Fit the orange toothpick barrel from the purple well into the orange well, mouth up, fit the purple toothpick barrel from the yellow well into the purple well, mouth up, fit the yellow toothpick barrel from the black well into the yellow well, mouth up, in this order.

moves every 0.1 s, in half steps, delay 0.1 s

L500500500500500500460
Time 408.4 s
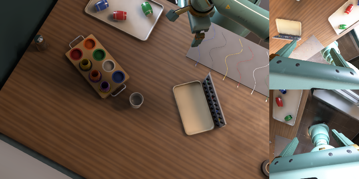C575 R530763464501600500484500599110e528714536 L549763366500600500485500599110e615726345

L490504498500502503460
L471512493500504506460
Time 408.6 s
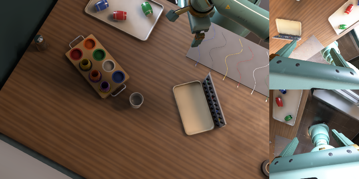C575 R530763464501600500484500599110e528714536 L548763366500600500486500599081e615726345

R501498502 L446522488501506510471
L425532482500510516500
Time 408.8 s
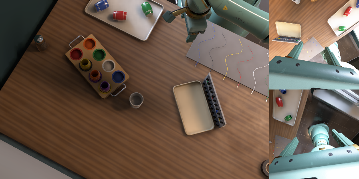C575 R530763464501600500484500599110e528714536 L543766365497600500488499599052e612725345

L412540480500512518500
L408542478501512520500
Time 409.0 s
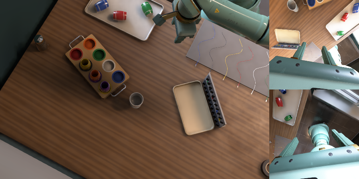C575 R530763464501600500484500599110e528714536 L534770363491600500492499600052e608725345

L405542478501512523500
L403542478501512523500
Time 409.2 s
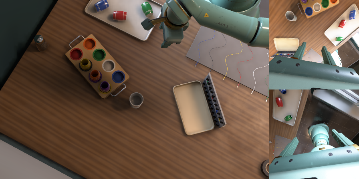C575 R530763464501600500484500599110e528714536 L524774360485599502496498600052e603726346

L403540478500512521500
L405540478500512521500
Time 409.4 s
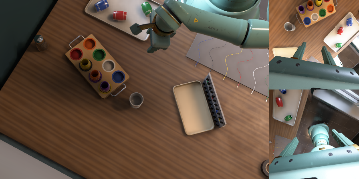C575 R530763464501600500484500599110e528714536 L514779358478598503501497600052e597727348

L405540478501510523500
L404542476501510523500
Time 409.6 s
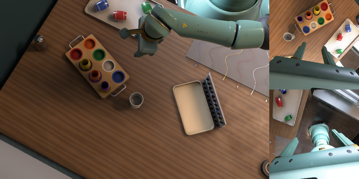C575 R530763464501600500484500599110e528714536 L504783355472596504505497600052e591729349

L405542478500512521500
L405540478500512521500
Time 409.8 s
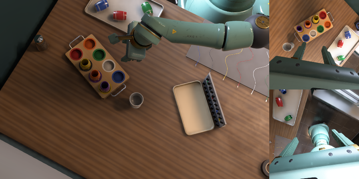C575 R530763464501600500484500599110e528714536 L494787353466594506510497599052e585732352

L408540478501510523500
L411540478500510521500
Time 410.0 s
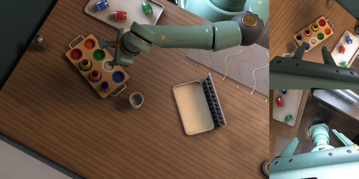C575 R530763464501600500484500599110e528714536 L484792351459591508514498599052e578736355

L428532483499508517500
L447522487499506514500
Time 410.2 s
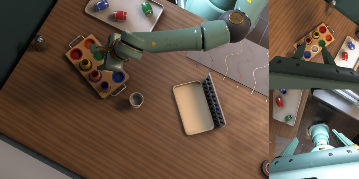C575 R530763464501600500484500599110e528714536 L476795349455589509518499598052e571740360

L469512492
hold
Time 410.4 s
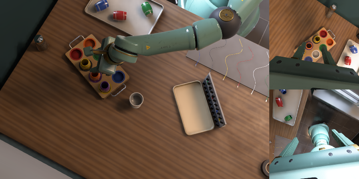C575 R530763464501600500484500599110e528714536 L472797348452587510519499598052e568743363

hold
L499498498
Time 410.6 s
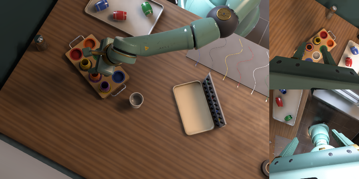C575 R530763464501600500484500599110e528714536 L472797348452587510519500598052e568743363

hold
hold
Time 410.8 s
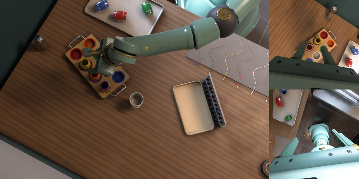C575 R530763464501600500484500599110e528714536 L472797347451587510519500598052e567743363

hold
L503498500
R502502499 L501500502
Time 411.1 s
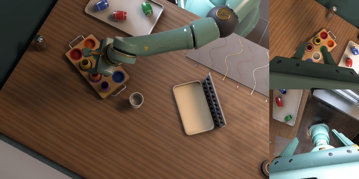C575 R530763464501600500484500599110e528714536 L472797347451587510519500598052e567743363

R500512500e501498502 L501514502e503528495
R498530501e500504503 L501534502e504566489
